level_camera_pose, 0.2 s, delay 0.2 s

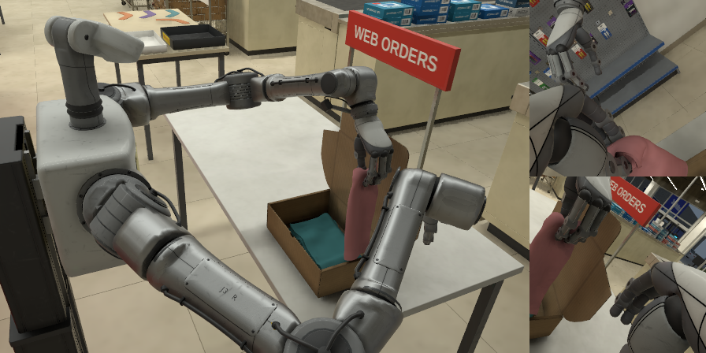R 362 574 752, 9 97 25, 34 -26 91, 46, tips 14 20 134, 25 82 135, 6 82 135, -11 82 131. L 265 572 941, 0 100 0, -42 0 91, 5, tips 17 -43 134, 24 -64 135, 6 -64 135, -11 -59 131. Base. Camera 1696, 2 52 85, 100 -3 0
R590644438509597525534474591046t500500500i500500500m500500500r500500500 L566643485500600500458500591005t500500500i500500500m500500500r500500500 B500500500

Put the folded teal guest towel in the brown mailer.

Ri500501500 L565663488500600498458502591000t502482493i499510496m500506498r500499500
